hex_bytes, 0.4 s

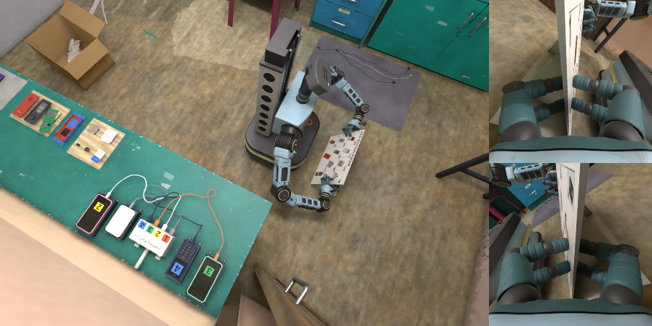R 550 1573 432, 43 29 86, 70 49 -52, 0, tips 19 -7 108, 19 7 108, -19 7 108, -19 -6 108. L 695 1572 715, -45 28 -85, -83 -49 27, 0, tips 19 8 107, 19 -6 108, -19 -7 108, -19 7 108. Base. Camera 1774, -1 95 32, 100 1 0

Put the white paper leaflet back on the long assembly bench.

9A971176D800800800FF68008008008008008008008008008008008009AB8FF76B800800800FF4800800800800800800800800800800800800800800800
